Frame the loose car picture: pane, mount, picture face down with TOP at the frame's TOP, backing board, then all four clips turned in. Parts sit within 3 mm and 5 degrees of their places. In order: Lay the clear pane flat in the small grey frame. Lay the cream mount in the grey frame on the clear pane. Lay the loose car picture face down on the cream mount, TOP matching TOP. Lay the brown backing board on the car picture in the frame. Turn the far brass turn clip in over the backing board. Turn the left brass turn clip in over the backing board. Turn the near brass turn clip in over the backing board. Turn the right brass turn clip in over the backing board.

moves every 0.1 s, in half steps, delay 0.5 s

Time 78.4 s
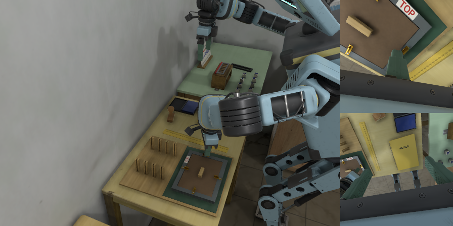C536 R536625526500600500538500593110e587595577 L536699453500600500494500600000e541602389

hold
hold
hold
L500512496
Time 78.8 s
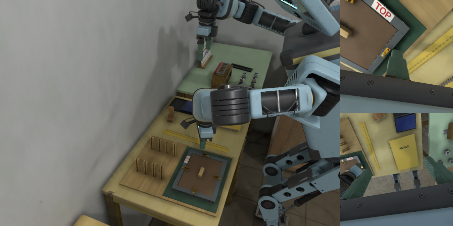C536 R536625526500600500538500593110e587595577 L534699459500600500494500600000e538602395

L499524492500502500500
L497520486
L495510482
L494502480
L498500478
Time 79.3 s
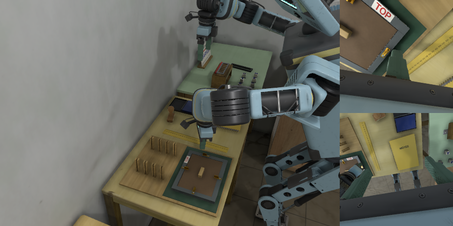C536 R536625526500600500538500593110e587595577 L534700458500600501494499600000e538602395

L504500480
L509500481
L511500485
L509500491
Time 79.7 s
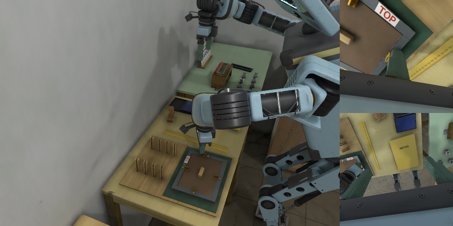C536 R536625526500600500538500593110e587595577 L533703455500600501495499600000e539604392

L506500496
L502498498
L496484500
L492470503
